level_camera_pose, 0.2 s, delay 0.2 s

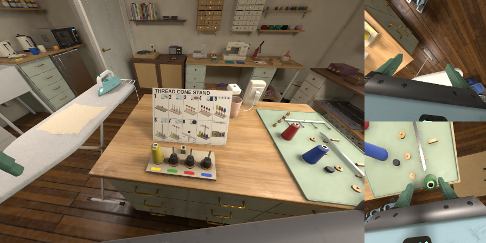R 800 412 154, 3 95 31, 99 1 -12, 64. L -415 256 95, 1 100 0, -86 0 -51, 110. Base. Camera 567, 0 67 74, 100 0 0
R700603289503595531599501488064 L396564274501600500414500449110 B500500500

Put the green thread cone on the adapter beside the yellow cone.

R706605288504595532599500488064
